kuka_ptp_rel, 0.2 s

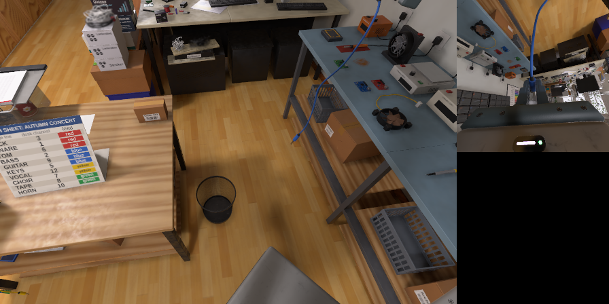R joints 12 29 72 67 -45 59 24, 619 328 1436, 61 37 -70, -51 86 1, 13. Torso joints 611. Base. Head 42 53. Camera -21 199 1614, 45 40 -80, 66 -75 0

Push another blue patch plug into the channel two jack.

PTP_REL {A1 -0.05, A2 0.03, A3 -0.02, A4 -0.04, A5 -0.02, A6 0.01, A7 0.00}
GRIP(0.0)
SET_base({forward -63.7, left 2.1, turn_left -4.17})
